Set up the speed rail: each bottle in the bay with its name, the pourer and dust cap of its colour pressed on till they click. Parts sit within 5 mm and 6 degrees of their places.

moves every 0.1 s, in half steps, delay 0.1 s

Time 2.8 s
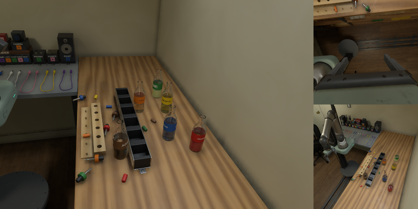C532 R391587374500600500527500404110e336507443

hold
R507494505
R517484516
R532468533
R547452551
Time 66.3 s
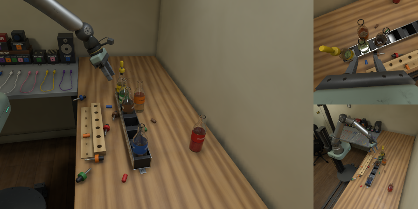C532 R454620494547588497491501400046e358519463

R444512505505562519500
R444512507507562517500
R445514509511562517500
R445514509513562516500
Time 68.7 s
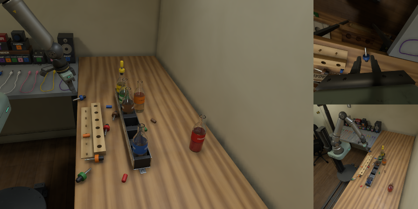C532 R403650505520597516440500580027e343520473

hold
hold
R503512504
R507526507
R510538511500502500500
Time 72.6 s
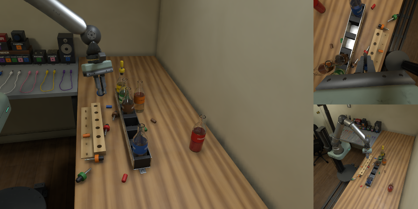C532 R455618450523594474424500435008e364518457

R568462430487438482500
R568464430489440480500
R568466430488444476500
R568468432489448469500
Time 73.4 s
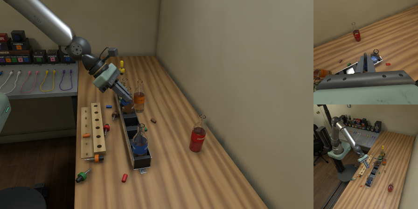C532 R486604419576564490487500401008e366514434

R551498449495496442500e563536514
R542512459496500448500e575546512
R529524469496500460500
R517528481498500474500
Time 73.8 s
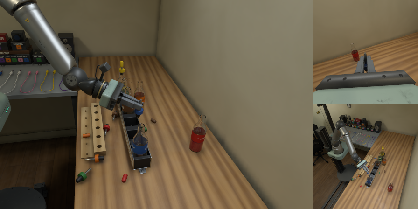C532 R496604409595528491490500400008e379521435

R507522491500500486500
R502516498
R500508502
R500504502
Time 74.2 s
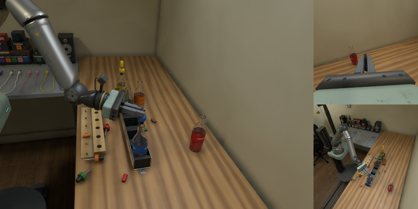C532 R498609407598519491490500400008e388527436

hold
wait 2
R500502500
R500508502
R501516504498500502500
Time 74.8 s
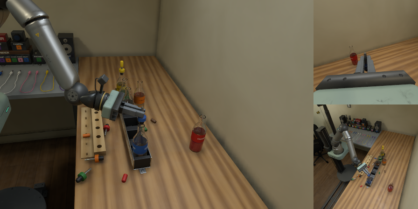C532 R498609407598520491490501400008e388528437

R499524504
R498528500
R500530500
R500528500
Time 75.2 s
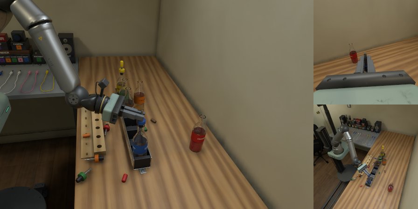C532 R498614408597521491490500400008e391530438

R500528500
R500534500
R500540500
hold
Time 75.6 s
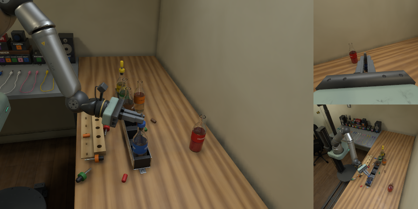C532 R498616408598517491490500400009e394533438

hold
hold
R500518500
R500504500
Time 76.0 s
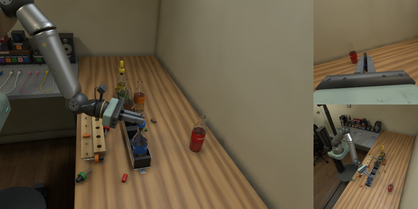C532 R498616408598516491490500400008e394533438

R500500500
R500500500501500506524
R500500500500500502500
hold
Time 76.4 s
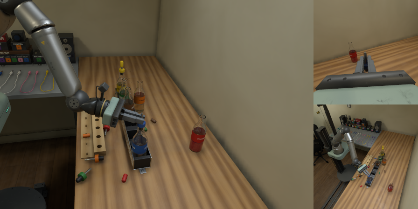C532 R498616408598520491490500400025e393532438

hold
hold
hold
R492498501
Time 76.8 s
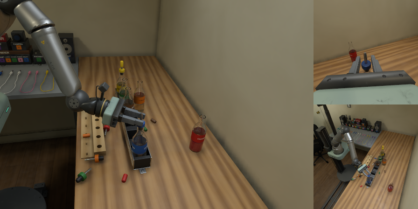C532 R498616408597520491490500400032e393532438

R483496505
R469492511497498507500
R459492521492494513500
R450496532485490523500
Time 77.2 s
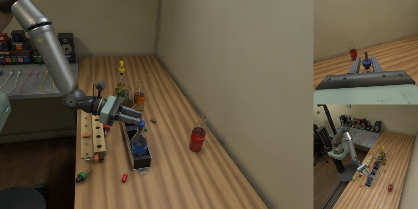C532 R494615409597522491491499400032e389529438

R446504545481486531500
R446514545476482538500
R449524538470478543500
R452532526469478544500
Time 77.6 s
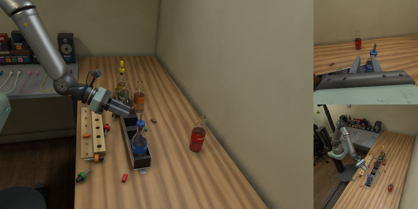C532 R482616417591542496503484401032e377520438

R451534510470480543500
R452538491472482543500
R456536477474482541495
R463532471475484536500
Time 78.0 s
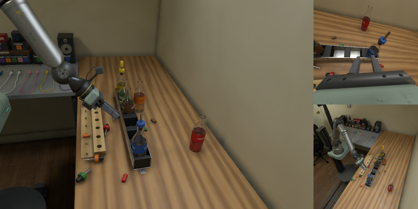C532 R471624420573568496527466410032e370516435

R471526468479486532500
R472526466481484531500
R471528458479484536500
R471530456480482540500e519514440
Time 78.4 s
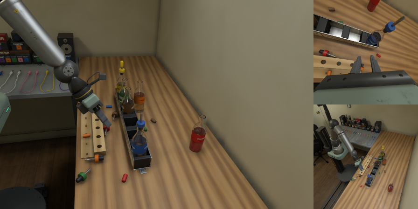C532 R464630413554584491547461421027e370515421

R471530458483480543500
R470532454485478545500
R472534450485476547500
R474536452487476547500
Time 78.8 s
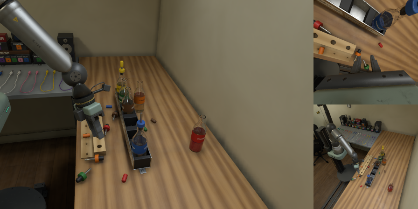C532 R458636403527595484570469435027e376519409

R476540453491478546500
R479542459494480541500
R485538468495484531500
R491530479497490521500
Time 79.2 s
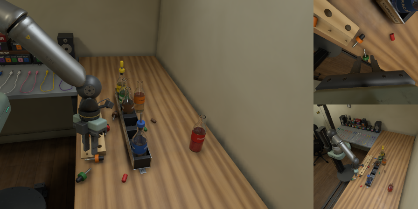C532 R453645392497598479587492451027e386528402

R494522489500494510500
R497512494
R498504498498500500500
hold
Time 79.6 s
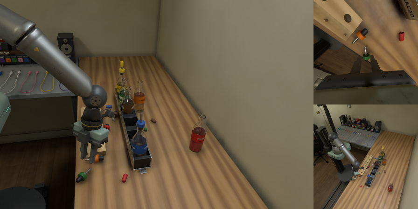C532 R451650389488597477590500456027e391533399

hold
hold
hold
R500512498
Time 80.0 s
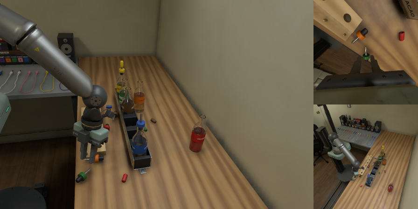C532 R451650389488597477590500455027e391533400

R497526494
R497540492502502500500
R494548491
R496546488
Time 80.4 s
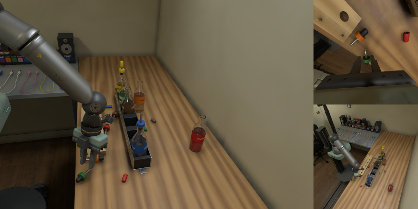C532 R450657388488597478589500455027e393535399

R494538491
R497526494
R497516496
R500506498
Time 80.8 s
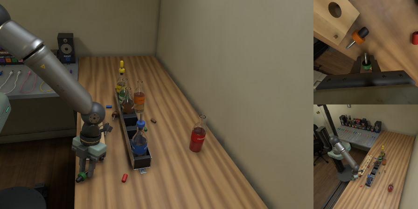C532 R449664386488597478589500455027e396539397

hold
R500500500500500500473
hold
hold
hold
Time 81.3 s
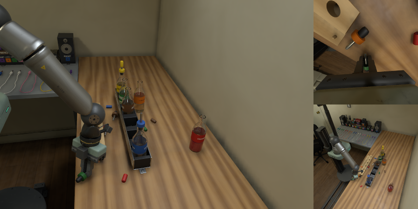C532 R449665386488597478589500455008e397540397

hold
hold
R502494502
R503486504
R504472512502502498500
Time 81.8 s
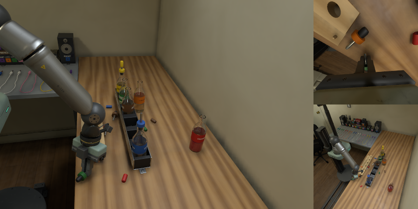C532 R450664386488597478589500455008e397540397

R508458523505506495500
R511444541513512494500
R513434559519518491500
R516432576522524484500
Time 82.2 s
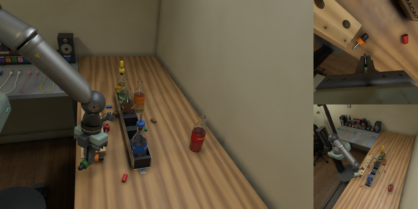C532 R452653393491598485586500449008e392535398

R518434588525526482500e456464501
R519436594527526479500
R521438596527528477500
R522442600526528475500
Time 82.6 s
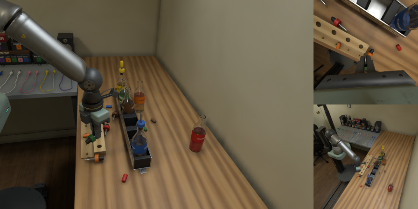C532 R456639413505600504574499433008e383526400

R522444598524526474500
R520444598522526472500
R520444602522528472500
R522446600520526471500
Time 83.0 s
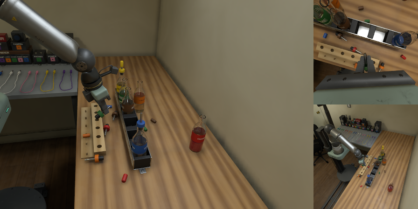C532 R460626435527595518558499418008e374519406

R522448600517526469500
R522448602519522465500
R523450604520516460500
R523452604519508456500
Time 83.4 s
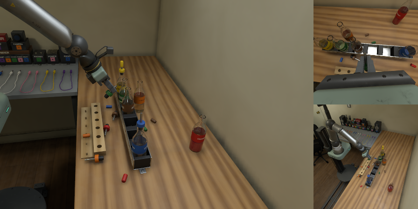C532 R465614457553581524542500409008e366513417

R523454606521500452500
R523458606524494448500
R523466604524492448500
R519484594523494452500
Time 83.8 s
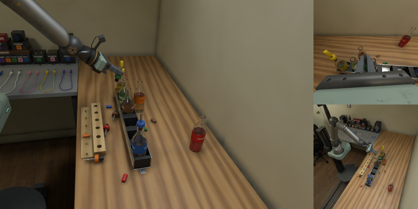C532 R470605481578551536542500409008e364512429

R515500581520496458500
R511516555515496469500
R505524534509498478500
R503522516504498489500
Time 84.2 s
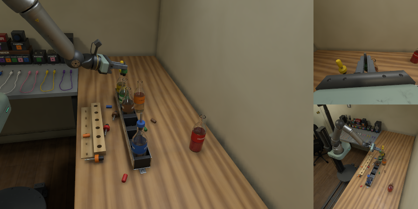C532 R473606496587524544545500411008e376519437

R501516506
R502506500502500500500
R500502500
hold
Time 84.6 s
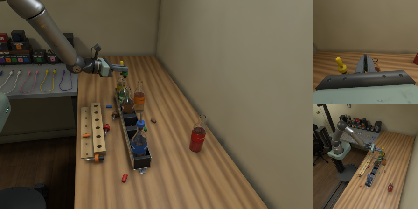C532 R473609498587520545545500411008e381523439

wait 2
R502504498
R501508496
R501516496
R501522496
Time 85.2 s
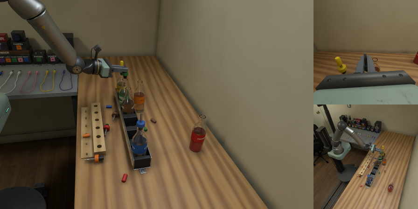C532 R473610497587520545545500411008e382523439

R502528498
R500530498
R500530500
R500528500
